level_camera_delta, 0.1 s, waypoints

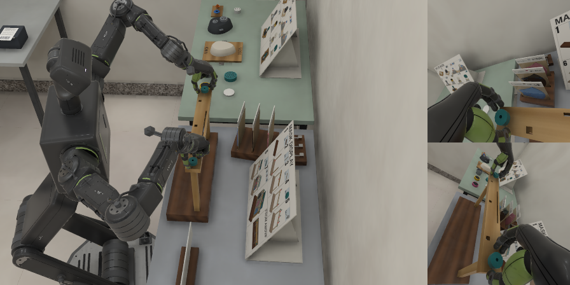R -111 1209 1137, 1 100 0, 46 0 89, 38, tips 15 20 124, 24 73 125, 6 73 125, -10 41 66, -21 39 59. L -77 1211 1506, 1 100 0, -89 1 -47, 38, tips 15 -20 124, 24 -73 126, 6 -73 125, -10 -40 66, -22 -39 59. Base. Camera 1508, -3 71 71, 100 4 0

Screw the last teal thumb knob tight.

R500501498500476500501t500500500i500501500m500500500r500500499l501500500 L500501499499476501500t500500500m500499500r500500500l500500500 B500500500
